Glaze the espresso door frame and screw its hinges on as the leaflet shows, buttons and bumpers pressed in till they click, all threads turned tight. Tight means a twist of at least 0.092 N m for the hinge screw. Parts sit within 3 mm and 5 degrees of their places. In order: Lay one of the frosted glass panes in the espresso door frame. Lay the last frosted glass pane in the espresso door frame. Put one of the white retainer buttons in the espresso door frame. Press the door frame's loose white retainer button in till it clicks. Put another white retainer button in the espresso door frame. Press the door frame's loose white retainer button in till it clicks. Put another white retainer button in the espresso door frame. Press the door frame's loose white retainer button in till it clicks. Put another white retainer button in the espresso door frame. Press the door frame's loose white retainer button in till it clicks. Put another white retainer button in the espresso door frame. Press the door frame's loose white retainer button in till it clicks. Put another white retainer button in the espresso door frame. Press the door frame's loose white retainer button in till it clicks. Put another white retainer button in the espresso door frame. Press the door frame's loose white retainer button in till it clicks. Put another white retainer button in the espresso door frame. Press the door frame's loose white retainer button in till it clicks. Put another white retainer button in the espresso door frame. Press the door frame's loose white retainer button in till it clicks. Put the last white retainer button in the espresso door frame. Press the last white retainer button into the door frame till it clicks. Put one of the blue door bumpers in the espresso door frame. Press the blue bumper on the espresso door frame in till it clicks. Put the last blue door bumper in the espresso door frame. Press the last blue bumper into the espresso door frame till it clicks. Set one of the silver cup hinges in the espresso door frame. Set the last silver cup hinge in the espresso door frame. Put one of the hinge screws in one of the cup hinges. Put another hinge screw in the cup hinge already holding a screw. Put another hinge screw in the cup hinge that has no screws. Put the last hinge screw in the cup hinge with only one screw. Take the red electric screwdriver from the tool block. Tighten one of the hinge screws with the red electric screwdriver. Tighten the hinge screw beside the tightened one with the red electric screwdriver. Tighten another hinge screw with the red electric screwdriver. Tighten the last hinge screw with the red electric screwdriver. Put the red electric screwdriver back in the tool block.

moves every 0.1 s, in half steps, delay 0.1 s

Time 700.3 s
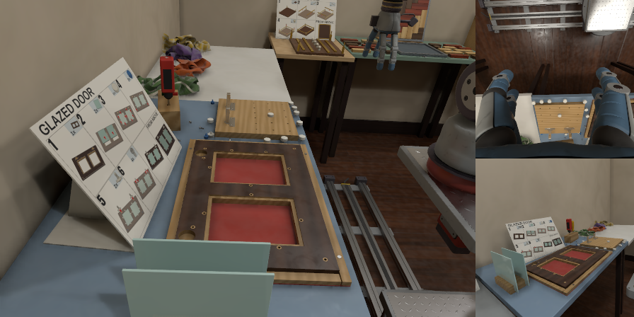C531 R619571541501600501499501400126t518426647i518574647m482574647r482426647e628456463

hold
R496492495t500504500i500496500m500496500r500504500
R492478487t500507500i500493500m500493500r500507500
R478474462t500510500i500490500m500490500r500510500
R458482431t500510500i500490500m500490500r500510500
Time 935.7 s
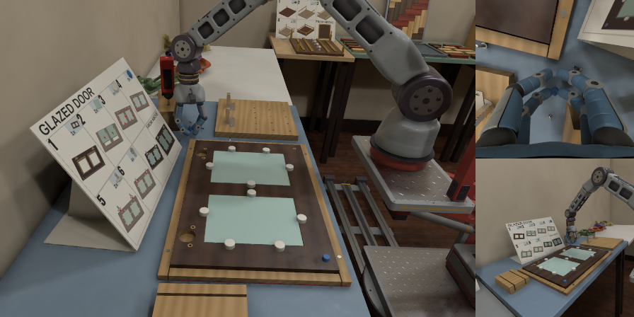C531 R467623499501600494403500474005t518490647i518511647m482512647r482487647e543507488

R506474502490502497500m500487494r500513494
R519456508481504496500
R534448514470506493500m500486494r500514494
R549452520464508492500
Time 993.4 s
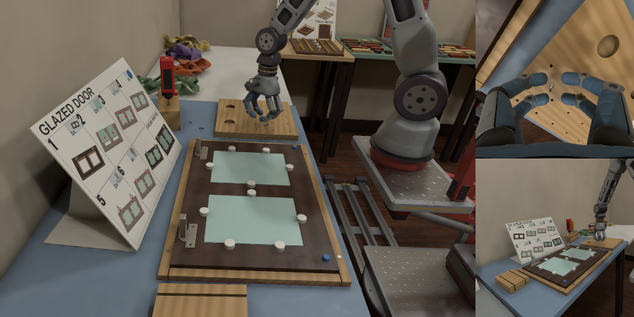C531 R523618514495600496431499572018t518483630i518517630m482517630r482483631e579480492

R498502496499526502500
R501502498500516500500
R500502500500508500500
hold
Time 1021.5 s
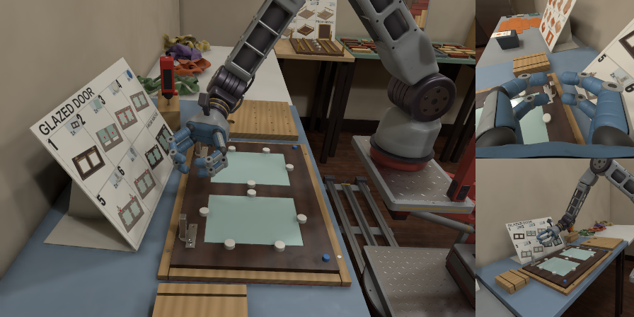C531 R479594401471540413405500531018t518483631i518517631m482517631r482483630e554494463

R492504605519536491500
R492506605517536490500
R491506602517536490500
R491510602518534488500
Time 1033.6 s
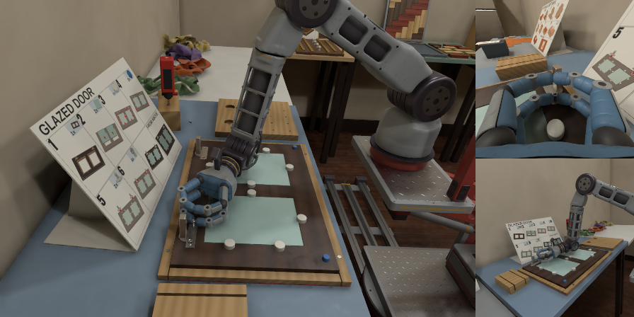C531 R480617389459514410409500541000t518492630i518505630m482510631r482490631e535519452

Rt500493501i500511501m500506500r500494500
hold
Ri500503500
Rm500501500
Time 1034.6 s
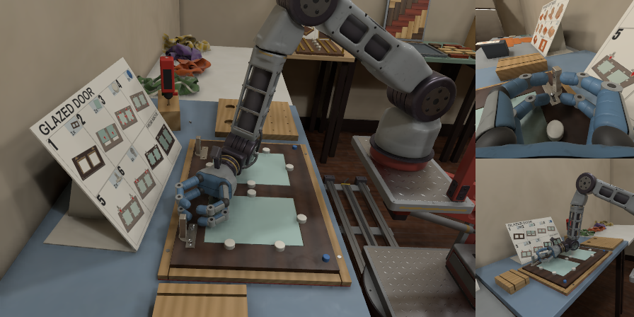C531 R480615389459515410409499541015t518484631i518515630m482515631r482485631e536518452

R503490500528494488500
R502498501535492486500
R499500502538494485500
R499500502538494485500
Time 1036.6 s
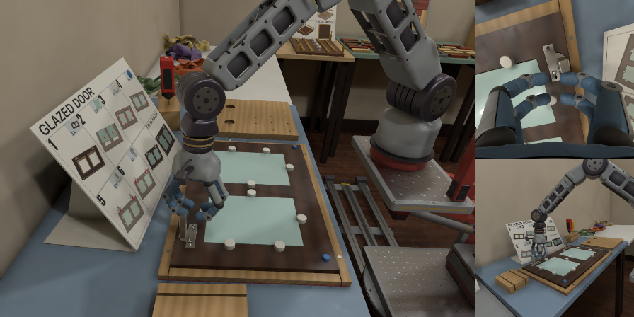C531 R482617391496599488402499521015t518485631i518515630m482515631r482485631e554502436

R499502502518498496500
R500500500510498497500
hold
hold
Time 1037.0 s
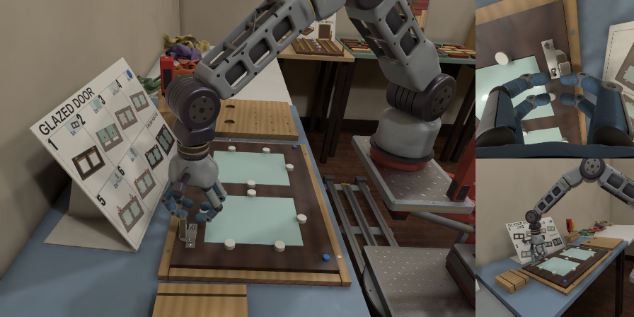C531 R481617391499600500402499519015t518485631i518515630m482515631r482485631e553506431

R500500500
R500504500
R502518501
R503532500
R503538500
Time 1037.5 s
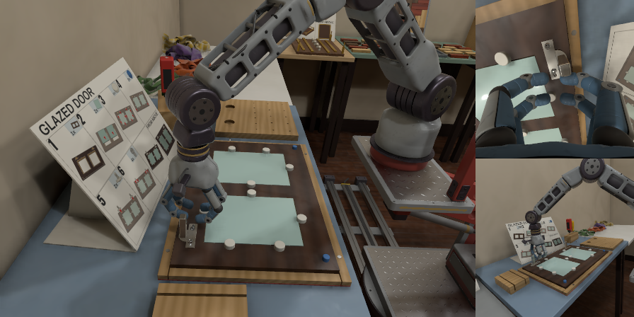C531 R482618391499600500402499519015t518485631i518515630m482515631r482485631e552507431

R503532500
R500520500
hold
hold
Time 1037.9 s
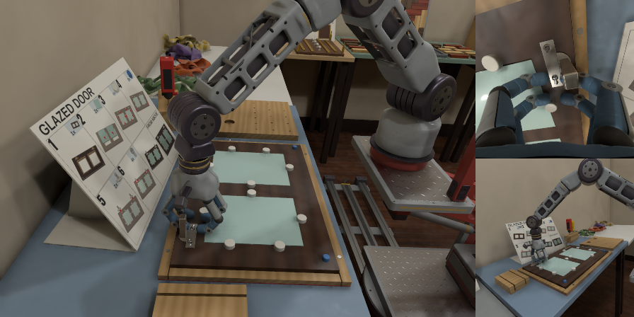C531 R482625391499600500402499519015t518485631i518515630m482515631r482485631e550509430

hold
Rt500503500i500497500m500497500r500504500
Rt500505500i500496500m500495500r500505500
Ri500495500r500505500
Rt500499499i500495500m500495500r500505500
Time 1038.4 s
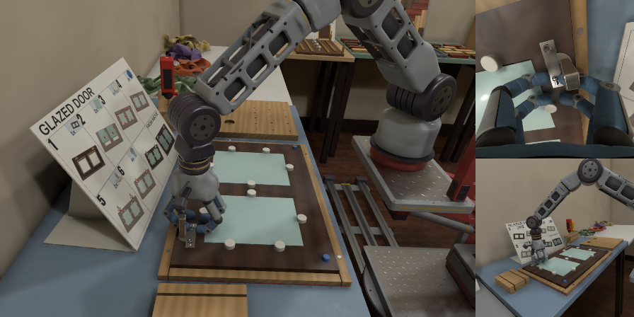C531 R482625391499600500402499519010t518487631i518513630m482513631r482489631e550509430

Ri500495500m500495500r500505500
Rt500499499i500501500m500495500r500505500
R500502500i500502500m500495500r500504500
Rt500503499i500498499m500498498r500502498
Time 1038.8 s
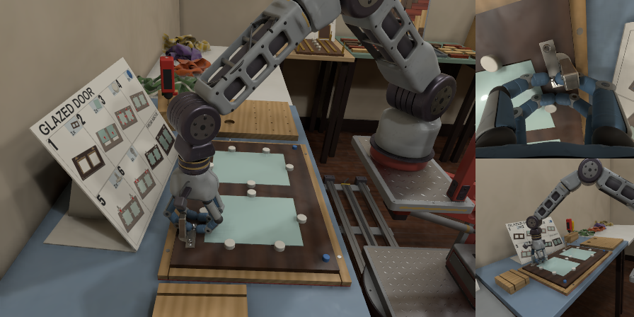C531 R482625391499600500402499519008t518486631i518510630m482508631r482494631e550509430

Rt500505498i500494498m500496497r500504497
R500502500
Rr500504498
Ri500496499m500496498r500505498
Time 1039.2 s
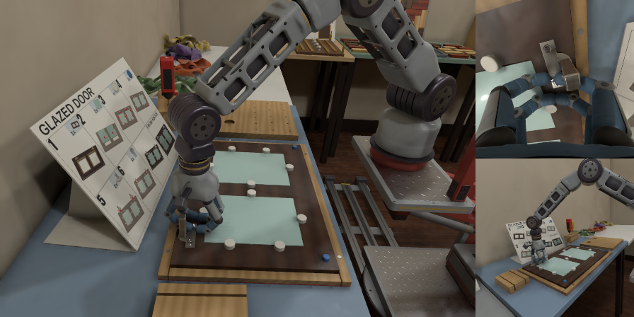C531 R482625391499600500402499519005t518487631i518507629m482507630r482494630e550510430

Rt500504498i500496498r500505497
Ri500498499m500495497
R500500500m500495498
hold
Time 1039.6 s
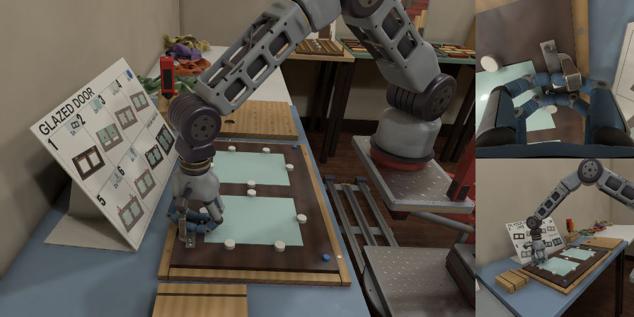C531 R482625391499600500402499519000t518488630i518503628m482507630r482495630e550510430

Rt500504499i500499500r500505498
hold
Rm500494498
Rm500494497r500506497
Rm500497497r500503497
R498500503t500500499i500505502m500502499r500498499
Rt500498500i500510502m500508500r500491500
R498498503t500497500i500511502m500509501r500490501
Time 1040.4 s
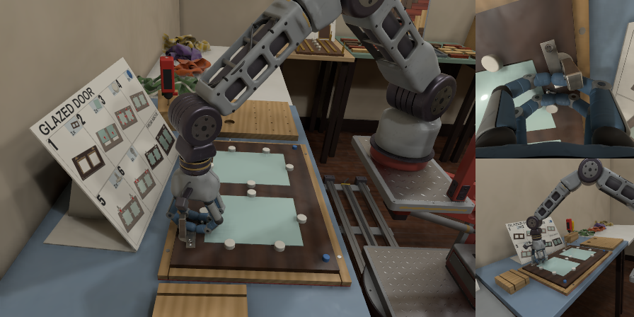C531 R482625391499600500402499519000t518489630i518504628m482507630r482494630e551509430

R500496500t500497501i500509502m500507501r500492501
R500494500t500498500i500506501
R500490500i500502501m500501500r500499500
R500482500m500499500r500501500
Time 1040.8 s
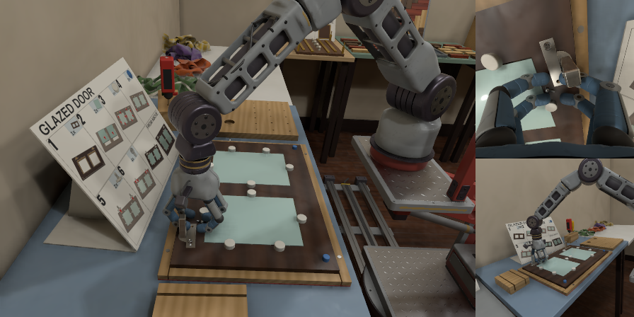C531 R482624391499600500402499519013t518486631i518514631m482515631r482485631e551509430

R500476500i500499500
R500472500
R500480500
R500490500
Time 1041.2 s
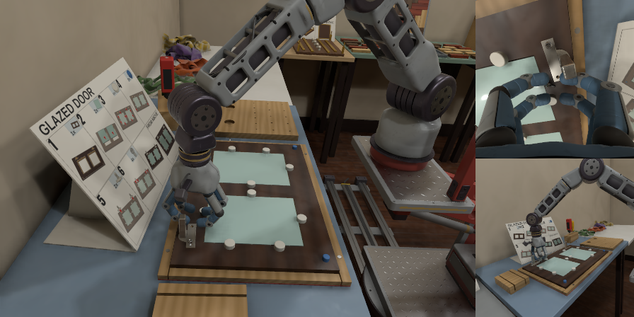C531 R482620391499600500402499519014t518485630i518515631m482514631r482486631e552507431

hold
hold
R502502501506500499500t500498500i500502500m500502500r500498500
R502506504511500498500t500495500i500506500m500506500r500494500
R504510508518500496500t500491501i500509500m500509500r500491500
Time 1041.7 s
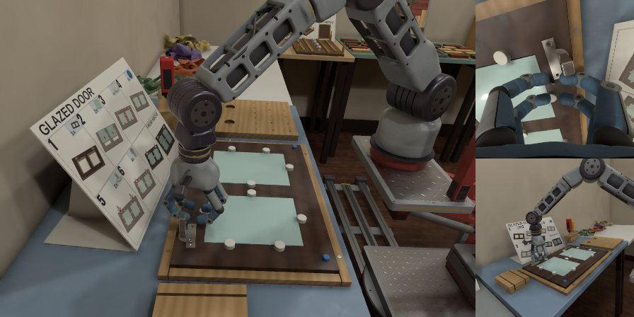C531 R482619392500600501402499519014t518485630i518515631m482514631r482486631e552507431

R506512509522500496500t500489501i500511500m500511500r500489500
R505510506520500497500t500491501i500509500m500509500r500491500
R502506504513500499500
R500504503506500499500
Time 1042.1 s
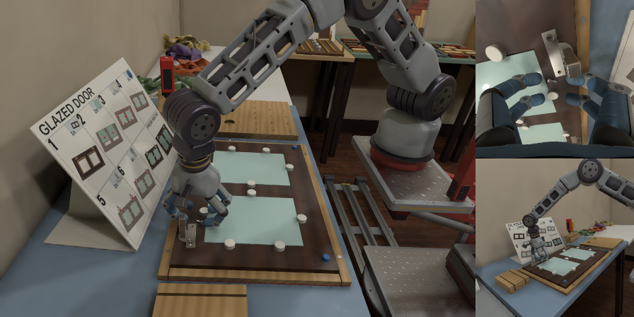C531 R483621393502599514402499519036t518474631i518525631m482525631r482475631e551510427

Rt500500499
hold
R500500500
R500506500
R500512500
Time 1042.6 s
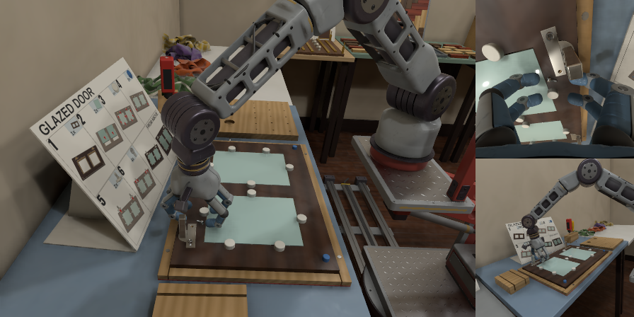C531 R483621394503599516402499519040t518472630i518528631m482528631r482472631e551511426

R500516500
R500512500
R502508501
R504504501
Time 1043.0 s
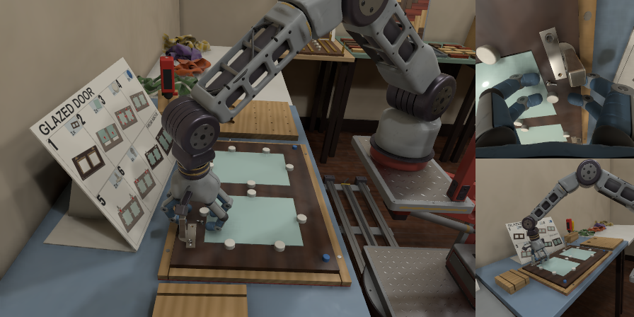C531 R483624394503599516402499519040t518472630i518528631m482528631r482472631e550513426

hold
R506500499
hold
R503500500
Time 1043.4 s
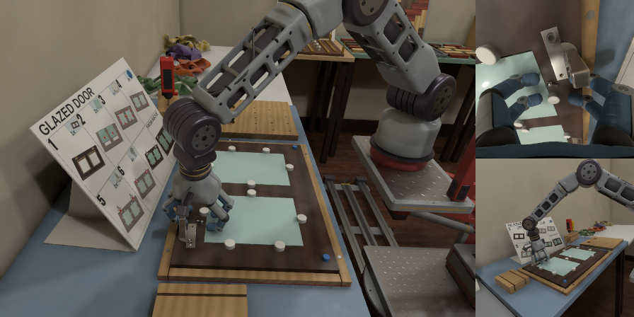C531 R484624394502599516402499519040t518472630i518528631m482528631r482472631e550512426

hold
R503500500
hold
R500500500
hold
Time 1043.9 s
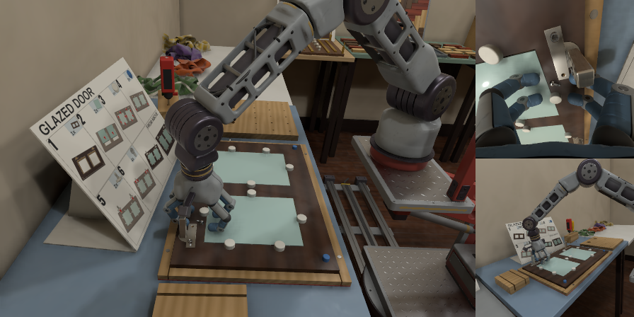C531 R485624394503599516402499519040t518472630i518528631m482528631r482472631e551512426

R500500500
hold
hold
R501502498
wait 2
R503500500
hold
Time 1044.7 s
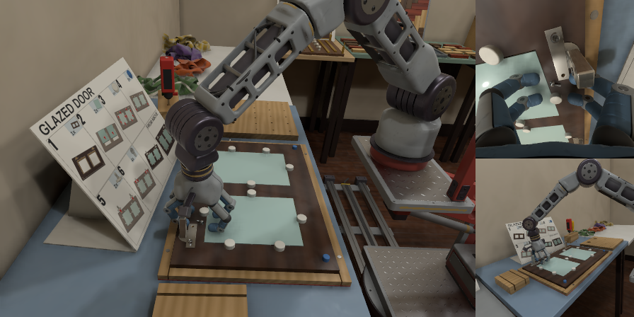C531 R485624394502599516402499519040t518472630i518528630m482528631r482472631e551512426

hold
hold
R500488503
R498476506501502498500t500502500i500498500m500498500r500502500
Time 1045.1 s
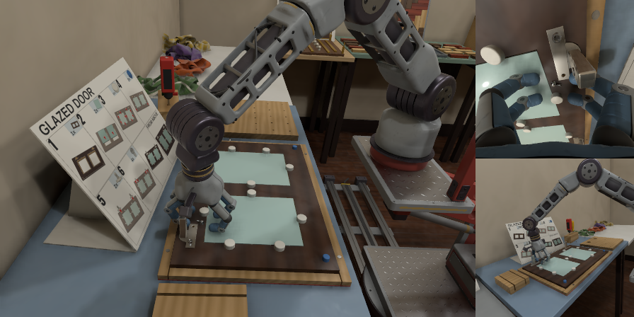C531 R485624394503599516402499519040t518472630i518528631m482528631r482472631e551512426

R498476506507512497500t500506500i500495500m500495500r500505500
R499490504513522495500i500495500m500495500r500505500
R503498502516528494500i500495500m500495500r500505500
R505498503516530492500i500496500
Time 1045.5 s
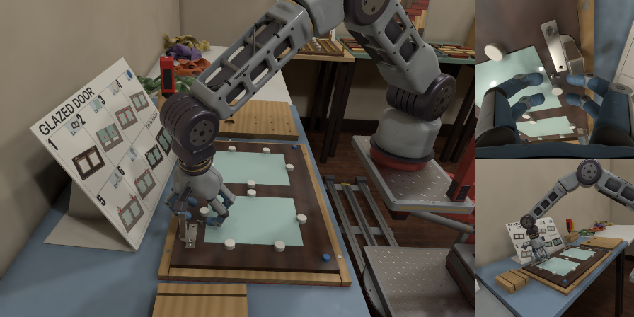C531 R485620395507597522404500529031t518477630i518524631m482524631r482476631e551512425

R505498503516532492500t500501500
R504500505516530494500t500499500i500497499m500497499r500503499
R504500505516528494500t500501499i500494498m500494498r500506498
R502500504513526495500t500499500i500499500m500499500r500501500
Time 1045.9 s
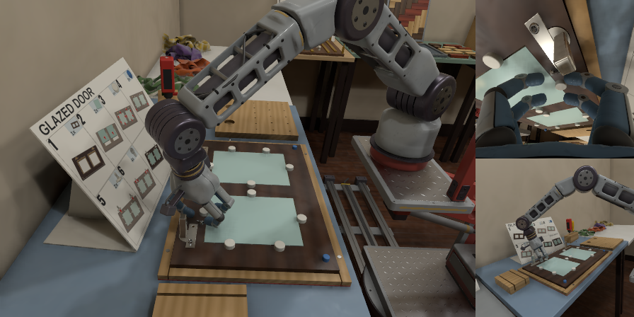C531 R487620396517594529413500549026t518478630i518520630m482520630r482480630e547518423

R500500503509520494500t500501501i500502501m500502501r500498501
R502498501505512496500t500501501i500503501m500503501r500497501
Rt500501500
hold
